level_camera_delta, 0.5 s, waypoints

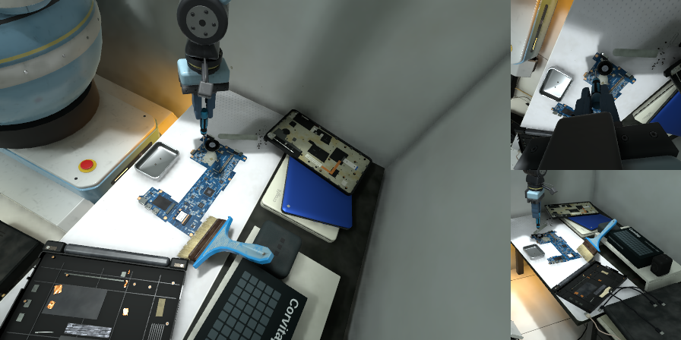R -43 456 453, 1 100 -3, 95 0 32, 17. Camera 595, 14 82 55, 99 -17 0

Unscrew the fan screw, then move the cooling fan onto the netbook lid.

R495502497501410500483
